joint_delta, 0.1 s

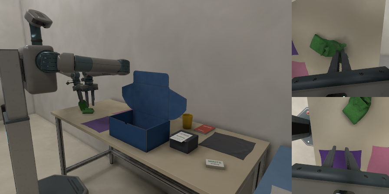R joints 85 15 -103 129 77 -82 25, 382 -1 118, 1 1 -100, 100 2 1, 33. L joints 73 73 -99 130 75 -57 67, 423 303 72, 7 -30 -95, -15 94 -30, 8. Torso joints 758. Base. Camera -204 -1446 528, 61 76 -23, 78 -62 0

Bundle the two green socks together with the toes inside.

R490541501544485487618500 L535435500520483409569498
